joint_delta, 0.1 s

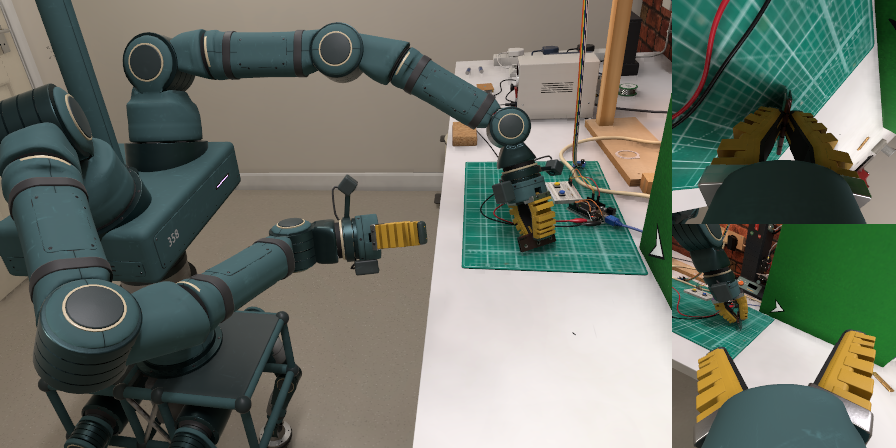R joints 59 91 54 123 -36 -58 72, 593 -95 881, 97 26 0, 23 -84 50, 87. L joints 3 83 4 39 3 42 26, 787 74 780, 29 -41 -87, 49 -71 50, 3. Torso joints 93. Camera 666 -812 1324, -24 83 -50, 97 21 -11

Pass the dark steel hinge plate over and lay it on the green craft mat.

L501505500494500501499497
